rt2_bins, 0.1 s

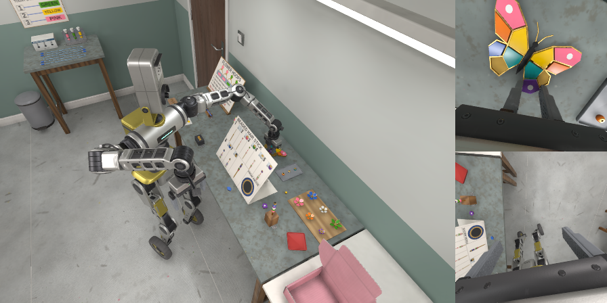R 470 -222 466, 0 0 -100, -17 -99 0, 110. L 412 536 34, 0 0 -100, 95 -32 0, 31. Base. Camera 913 -583 1296, -41 55 -73, 80 60 0

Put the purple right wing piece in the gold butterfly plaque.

0 128 128 128 128 128 128 0 128 127 127 128 128 128 197 128 128 128
